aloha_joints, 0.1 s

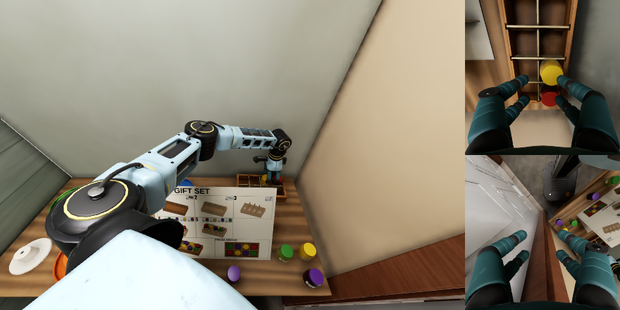R joints 19 132 25 130 -30 92 134, 261 -228 497, 0 0 -100, 0 100 0, 45, tips 19 -31 131, 19 30 131, -19 30 131, -19 -30 131. L joints 75 28 -95 60 -96 72 71, 576 205 111, 1 -1 -100, 79 61 0, 41, tips 19 29 131, 19 -29 131, -19 -29 131, -19 29 131. Torso joints 841. Base. Head 40 45. Camera 114 53 705, 54 45 -71, 64 -77 0
[1.310, 0.497, -1.656, 1.052, -1.669, 1.263, 1.234, 0.37, 0.019, 0.029, 0.131, 0.019, -0.029, 0.131, -0.019, -0.029, 0.131, -0.019, 0.029, 0.131, 0.326, 2.312, 0.439, 2.274, -0.518, 1.605, 2.342, 0.41, 0.019, -0.031, 0.131, 0.019, 0.030, 0.131, -0.019, 0.030, 0.131, -0.019, -0.030, 0.131, 0.841, 0.000, 0.000, 0.000, 0.698, 0.785]

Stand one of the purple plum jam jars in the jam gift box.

[1.330, 0.425, -1.666, 1.178, -1.700, 1.305, 1.439, 0.41, 0.019, 0.031, 0.131, 0.019, -0.031, 0.131, -0.019, -0.031, 0.131, -0.019, 0.032, 0.131, 0.326, 2.312, 0.439, 2.274, -0.519, 1.605, 2.341, 0.40, 0.019, -0.031, 0.131, 0.019, 0.031, 0.131, -0.019, 0.031, 0.131, -0.019, -0.031, 0.131, 0.841, 0.000, 0.000, 0.000, 0.697, 0.785]
